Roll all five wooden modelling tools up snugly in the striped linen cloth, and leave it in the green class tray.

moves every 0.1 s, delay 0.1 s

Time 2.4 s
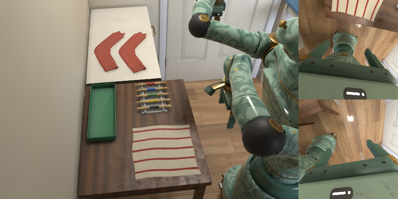C545 R576694569500600500493500600110e549652503 L567698427500600500494500600110e565635355

hold
R501497500 L501497500e504492500
R502491500e502495501 L501490500e511479501
R502483500500500501500e504491501 L502482500500500501500e516469502
R502476500e506485500 L502476500e518465502
R502475500e507482499 L502475500e517467502
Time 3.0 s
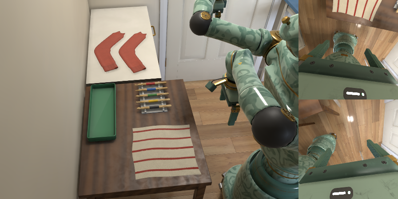C545 R577688569500600500493500600110e550650504 L567693427500600499494501600110e570627356

R501480500e506484499 L501480500e512474502
R500482500e506486499 L500482500e509477502
R499479500e506483499 L500479500e510475502
R501479500e506483499 L500479500e510475502
R501480499e506484499 L500480500e509477502
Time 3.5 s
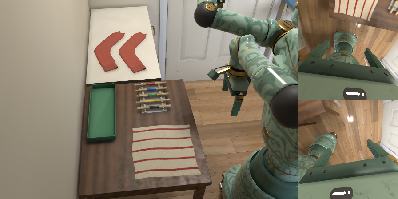C545 R577676569500600500493500600110e554641503 L567681427500600499494501600110e577612357

R499481500e505486499 L500481500e508478502
R499483500e505487499 L500483500e507479502
R500488500500500500500e504491499 L500488500e504482502
R500495500 L499495500e502489502
hold
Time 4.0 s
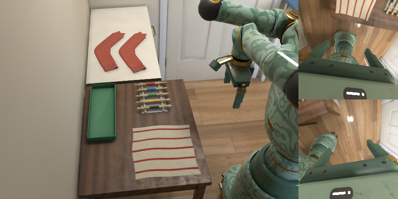C545 R577668569500600500493500600110e557633502 L567672427500600499494501600110e581600358

hold
hold
R501498500500500500500
hold
R502499500500500499500
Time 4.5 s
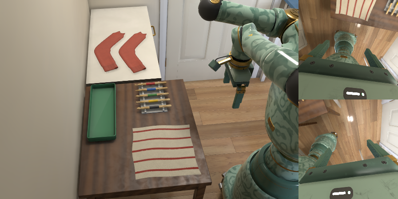C545 R576668569500600500493500600110e557633502 L567673427500600499494501600110e581599359

R504500501501500498500
R508500503501500496500
R512499504502500494500e499510505
R516498505502500492500e499513507
R519498506503501490500e499515507
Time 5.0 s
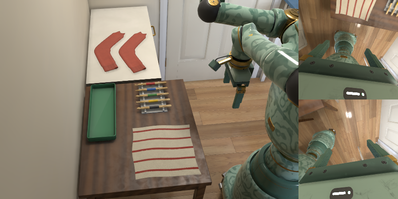C545 R580668570507600502493498600110e557636503 L567673427500600499494501600110e581599359

R522497507503501488500e499518508
R526495508504501486500e500521510
R529492508504500484500e501523511
R531489507504501481500e502526512
R533486506504501479500e503529513
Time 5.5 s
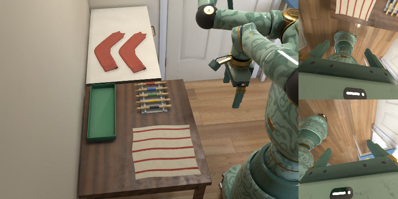C545 R594666574532594508493494600110e556646508 L567673427500600500494500600110e581599359

R533481505504502477500e505531514
R532476502505502475500e508533515
R530471499505503473500e510535516
R527466496504504471500e513537518
R522461492504504469500e517537520
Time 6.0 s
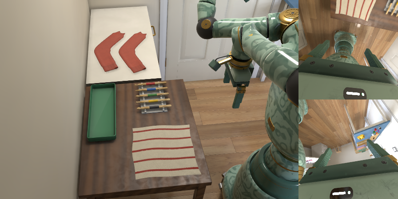C545 R610653575571569513493488599110e560663516 L567673427500600499494500600110e581599359

R515458488505505468500e521537520
R508455482505507467500e524537521
R498455477505508466500e527536521
R487456471506509464500e532535522
R477460465507511463500e536533523
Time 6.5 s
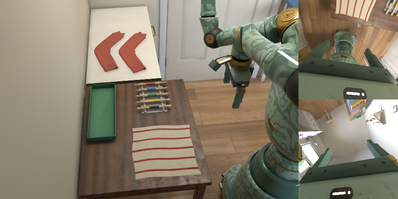C545 R615632568597521509495483598110e571682527 L567673427500600499494500600110e581599359

R467468460508513463500e539530523
R457478454510514463500e543526524
R449490450513514463500e546521525
R443501446518513461500e549512530
R438511441525511459500e551498538
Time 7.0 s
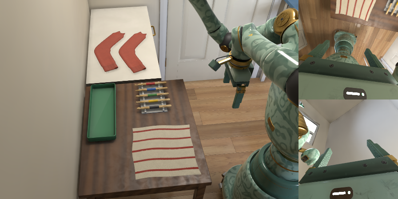C545 R592618542584449481499464593110e592697539 L567673427500600500494500600110e581599359

R440521436530508459500e547481543
R447534433533506461500e540468542
R456548432534505463500e532460539
R462555434532506464500e523455533
R464549444526510467500e514457525
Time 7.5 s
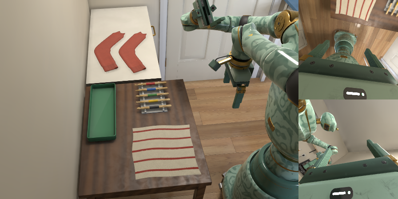C545 R563636507531430436468428562110e614687560 L567673427500600499494501600110e581599359

R464539455521513471500e507463518
R464533465518515472500e504468513
R463532475517516472500e504472510
R461531484514516471500e503476508
R457527491510517469500e499482505
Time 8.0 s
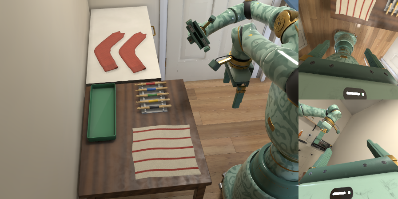C545 R544656487480454414442434548110e618670568 L567673427500600499494501600110e581599359

R455521497505516468500e496486503
R455518502502516466500
R459518505499516465500
R465521506498515465500
R472524506498514465500
